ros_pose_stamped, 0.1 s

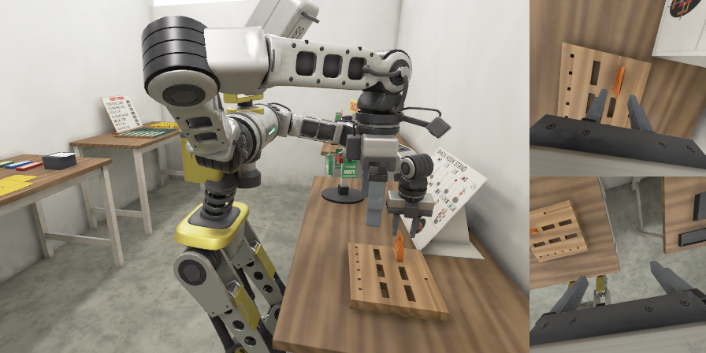R 348 -320 1069, 0 0 -100, 0 -100 0, 110. L 490 38 844, 0 17 -98, 100 -1 0, 37. Base. Camera 286 -832 1277, -22 93 -31, 97 22 -1
right_pose: {position: {x: 0.3482, y: -0.3198, z: 1.0693}, orientation: {x: 1.000, y: 0.000, z: 0.000, w: 0.001}}
right_gripper: {position: 0.1100}
left_pose: {position: {x: 0.4901, y: 0.0376, z: 0.8444}, orientation: {x: -0.708, y: -0.701, z: -0.061, w: 0.063}}
left_gripper: {position: 0.0374}
base: {forward: 0.0000, left: 0.0000, turn_left: 0.000}

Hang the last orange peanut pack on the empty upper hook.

right_pose: {position: {x: 0.3481, y: -0.3197, z: 1.0697}, orientation: {x: 1.000, y: 0.000, z: 0.000, w: 0.000}}
left_pose: {position: {x: 0.4913, y: 0.0348, z: 0.8401}, orientation: {x: -0.704, y: -0.705, z: -0.061, w: 0.062}}
